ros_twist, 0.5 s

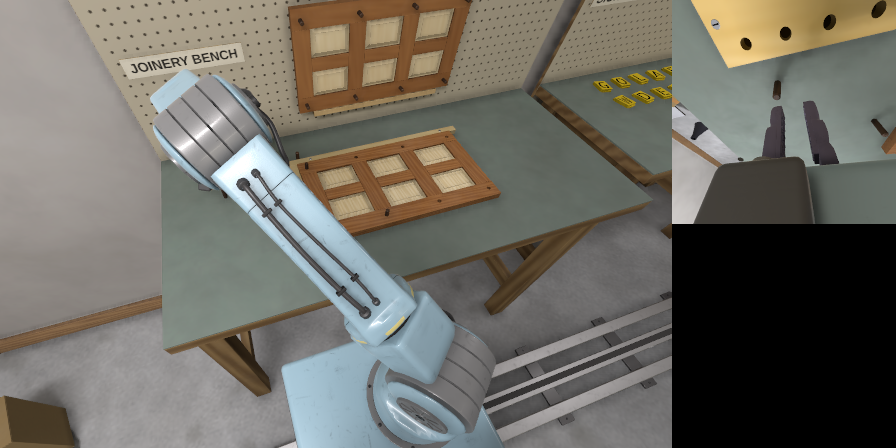R 616 251 64, 0 0 -100, 0 -100 0, 20. Base. Camera 10 162 633, 56 -19 -80, -31 -95 0

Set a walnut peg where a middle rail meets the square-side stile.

twist: {linear: {x: 0.014, y: 0.027, z: -0.007}, angular: {x: 0.00, y: 0.00, z: 0.00}}
gripper: {position: 0.020}
cmd_vel: {linear: {x: 0.000, y: 0.000}, angular: {z: 0.000}}
